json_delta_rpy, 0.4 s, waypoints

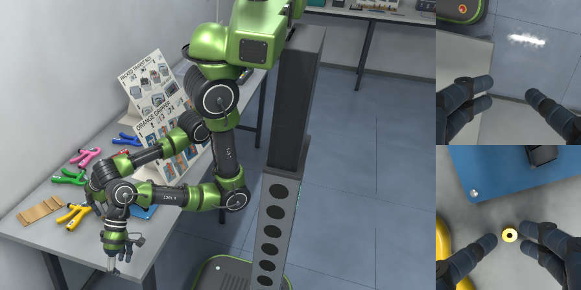R 490 234 25, -3 0 -100, -98 18 3, 22, tips 0 -20 146, 12 19 147, -12 19 147. L 276 451 98, 0 -2 -100, -11 99 -2, 33, tips 0 26 146, 12 -24 146, -12 -24 146. Base. Camera -203 1043 1035, 25 -78 -57, -95 -32 3

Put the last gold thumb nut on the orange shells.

{"right": {"position": {"x": -0.2, "y": 0.0, "z": -8.6}, "rotation": {"roll": 0.1, "pitch": 0.0, "yaw": 0.0}, "thumb": {"thumb_x": 0.0, "thumb_y": 0.3, "thumb_z": -0.5}, "index": {"index_x": 0.0, "index_y": 0.1, "index_z": 0.0}, "middle": {"middle_x": 0.0, "middle_y": -0.5, "middle_z": 0.2}}, "left": {"position": {"x": 0.1, "y": 0.1, "z": -0.1}, "thumb": {"thumb_x": 0.0, "thumb_y": -0.2, "thumb_z": -0.1}, "index": {"index_x": 0.0, "index_y": -0.1, "index_z": -0.1}, "middle": {"middle_x": 0.0, "middle_y": -0.1, "middle_z": -0.1}}, "base": {"forward": 0.1, "left": -0.1, "turn_left": 0.0}}
